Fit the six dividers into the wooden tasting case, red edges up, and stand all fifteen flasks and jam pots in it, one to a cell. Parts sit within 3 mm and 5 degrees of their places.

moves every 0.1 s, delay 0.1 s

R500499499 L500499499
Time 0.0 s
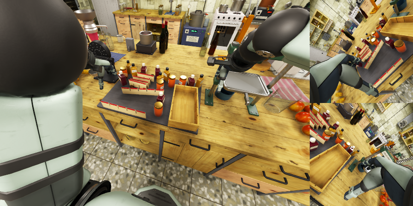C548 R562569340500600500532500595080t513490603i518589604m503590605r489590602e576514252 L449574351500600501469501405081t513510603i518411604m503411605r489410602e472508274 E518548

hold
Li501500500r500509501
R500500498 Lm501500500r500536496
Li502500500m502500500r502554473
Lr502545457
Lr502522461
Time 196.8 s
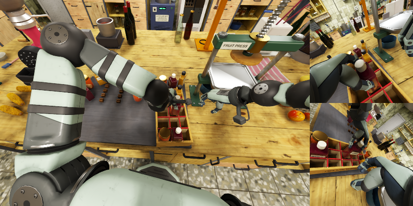C556 R556603315500600501435500576036t513515605i520564606m506564606r492534556e568505249 L523610328545589502503501400051t512494605i520431605m505431605r492464547e450535312 E513556

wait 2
L498499499
R498499499
L498499499
hold
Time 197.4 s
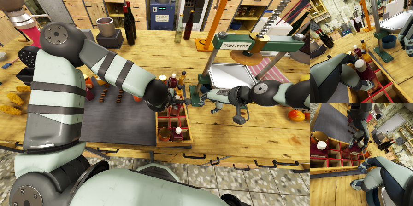C556 R556603315500600501435500576036t513515605i520564606m506564606r492534556e568505249 L523611328545589502503501400051t512494605i520431605m505431605r492464547e450535312 E513556

hold
hold
hold
L499500499
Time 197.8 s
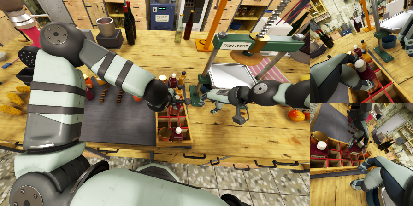C556 R556603315500600501435500576036t513515605i520564606m506564606r492534556e568505249 L523611328545589502503501400051t512494605i520431605m505431605r492464547e449535312 E513556

L499501500500500501500
L500501500
L500501499
L500503499i500507500
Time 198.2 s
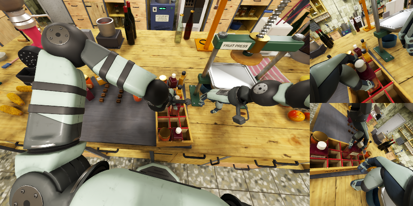C556 R556603315500600501435500576036t513515605i520564606m506564606r492534556e568505249 L523612328544590502503501400051t512494605i520431605m505431605r492464547e450536312 E513556

L499510499
L499517499
L499523499
L499524499
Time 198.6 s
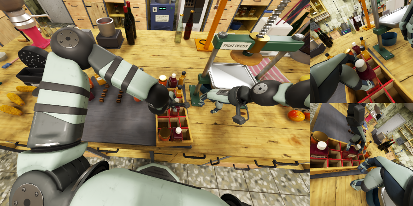C556 R556603315500600501435500576036t513515605i520564606m506564606r492534556e568505249 L523621329544590502503501400051t512494605i520431606m505431605r492464547e453540314 E513556

L499521499
L499518499t501489499i500506499m500505499
L500512499t500496500i500502500m500502500
L500507499t500501500i500499500m500499500
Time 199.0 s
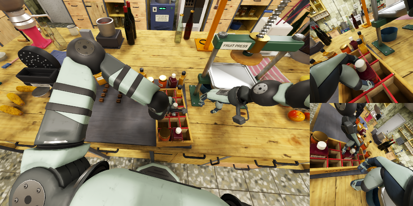C556 R556603314500600501435500576036t513515605i520564606m506564606r492534556e568505249 L523628329544590502503501400051t512494605i520431605m505431605r492464547e455545317 E513556

hold
Lt500501500i500499500m500499500
L499500498i500499500m500499500
Lt500503500i500497500m500497500
L499500499t500505500i500493500m500493500r500501502
Li500494500m500494500r500502505
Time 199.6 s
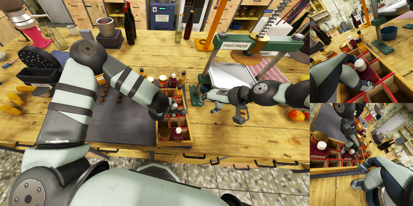C556 R556603315500600501435500576036t513515605i520564606m506564606r492534556e568505249 L523628329544590502503501400057t512497605i520427606m505427605r492464547e455546317 E513556

Lt500502500r500502506
R497500501 L499495499r500501505e497501501
R493500503501500500500 L499487499t500499500r500500504
R488501507501500501500 L499477499
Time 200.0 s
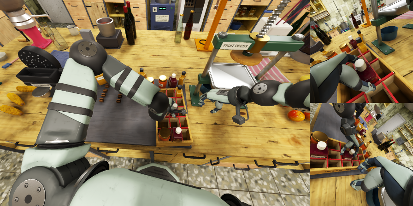C556 R555603315500600501435499576036t513515605i520564606m506564606r492534556e568505250 L523627329544590502503501400065t512500605i520422606m505422605r492466553e454545317 E513556

R484501509501500501500 L499467499
R486500508e505504506 L500470498r500500501
R493500504501500500500e523506498 L500485498
Re535509493
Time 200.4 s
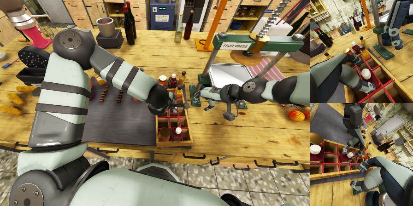C556 R550603319500600502435498576036t513515605i520564606m506564606r492534556e571507252 L523616329544590502503501400065t512499605i520422606m505422605r492466555e452538313 E513556

R501499499e538512492
Re537514494
Re535516496
Re533519497 L498500499
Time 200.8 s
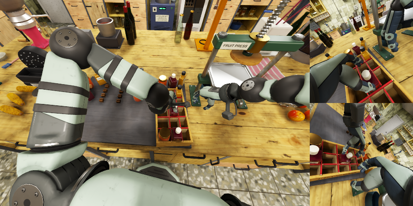C556 R550604319499600502435498576036t513515605i520564606m506564606r492534556e587512248 L523616329544590502503501400065t512499605i520422606m505422605r492466555e451538314 E513556

Re531522499
Re529523500
Re527524502
Re524525503
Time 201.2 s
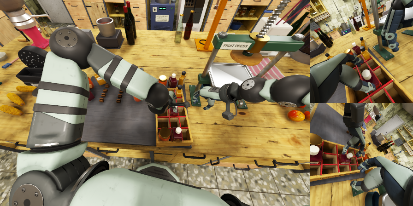C556 R550603319499600502435498576036t513515605i520564606m506564606r492534556e600522248 L523616329544590502503501400065t512499605i520422606m505422605r492466555e451538314 E513556

R498499500e520524505 L499499499m500501500
R489500506501500501500e507515513 L496494500t501496500i500501500m500502500
R479501514502500501500e492503522 L491488503500500501500t501500500i499500500m500501500
R467502522503500502500 L478488508500500503500t501500500
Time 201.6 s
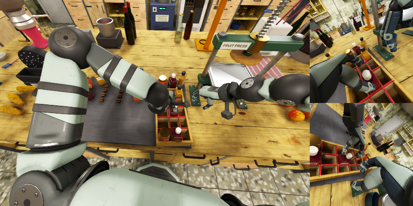C556 R547604321498600503435496576036t513515605i520564606m506564606r492534556e603528253 L522614329544590502503501400062t512498605i520423606m505423605r492466555e448536313 E513556

R459503528503500502500 L466491513500501505500t500501500
R456504530503500503500 L458494517500501506500e455504497
R456504529504500503500 L454496519500501507500i501501500e452508495
R458504529504500503500 L452496519500501507500e452508491
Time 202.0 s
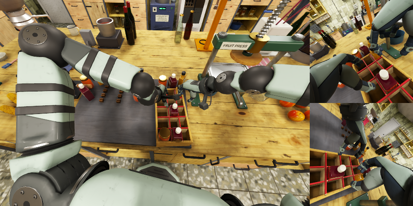C556 R530605334495600507435491576036t513515605i520564606m506564606r492534556e591528268 L507611335537593502502501400063t513498605i519422606m505423605r492466555e431537311 E513556

R459504529504500503500 L453496519501501507500e454510489
R459504528504500503500 L453497519501501507500
R459504528504500503500 L453497519500501508500
R459504529504500503500 L453497520500501508500
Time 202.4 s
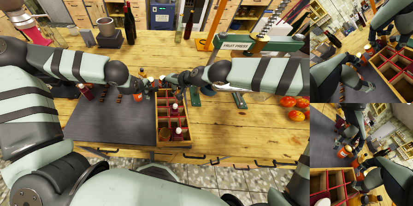C556 R510608349490599513436484575035t513515605i520564606m506564606r492534556e577532281 L483609345525597502500502400063t513498605i520423606m505423605r492466555e412541304 E513556

R459504529504500503500 L453498520500501507500
R459503529504500503500 L453499519500501507500
R460504529503500503500 L453499519501501508500
R460504529503501503500 L454499519501501508500
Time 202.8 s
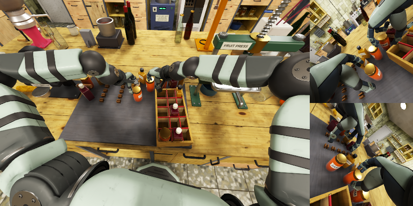C556 R494609361487598518436478574035t513515605i520564606m506564606r492534556e560540290 L465609353517599501498501400063t513498605i520423606m505423605r492466555e399546297 E513556

R460504529504501503500e462532515 L455499519500501508500e483514489
R462503527504500503500e463535512 L454499519500501508500
R467504526503500503500 L454500520501500508500
R474503519503500503500 L454500520501500507500
